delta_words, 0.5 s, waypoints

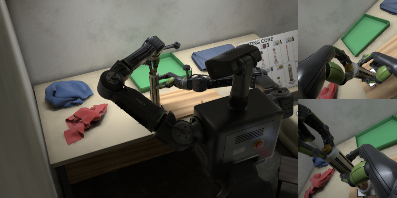R -5 1007 1402, -93 34 -11, -12 1 99, 40, tips 16 24 124, 23 80 129, 7 77 125, -10 43 55, -22 42 50. L -15 925 1404, -1 100 0, 24 0 -97, 18, tips 15 -32 124, 23 -65 125, 6 -63 124, -10 -43 56, -22 -42 51. Base. Camera 1180, -3 62 79, 100 4 0

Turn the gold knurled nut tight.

R left 1 tipaway 0 close 14t501527491i500502499m499478493r500500500l500500500 L up 1 cw 16 close 16t501470487i498518494m499514494r500500500l500500500 B500500500
